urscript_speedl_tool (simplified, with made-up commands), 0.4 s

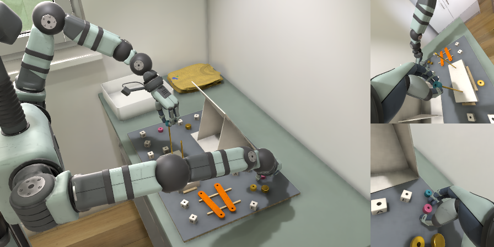R 197 846 867, -19 95 23, 76 -1 65, 34, tips 12 16 105, 20 63 105, 5 62 105, -9 34 56. L -104 672 955, 0 100 2, -80 -1 60, 15, tips 13 -24 105, 20 -51 105, 5 -53 105, -8 -34 51. Base. Camera 1629, -4 58 81, 100 7 0

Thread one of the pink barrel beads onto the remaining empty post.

right: speedl(in_tool([0.000, -0.001, 0.000, 0.00, 0.00, 0.00]), a=5)
right: rq_move(146)
right: set_thumb([0.000, 0.000, 0.000])
right: set_index([0.000, 0.000, 0.000])
right: set_middle([0.000, 0.000, 0.000])
right: set_ring([0.000, 0.000, 0.000])
left: speedl(in_tool([-0.003, -0.002, 0.034, 0.00, 0.42, 0.01]), a=5)
left: rq_move(215)
left: set_thumb([0.000, 0.006, 0.002])
left: set_index([0.001, -0.003, 0.001])
left: set_middle([0.000, -0.003, 0.002])
left: set_ring([0.000, 0.000, 0.006])
set_base([0.000, 0.000, 0.000])
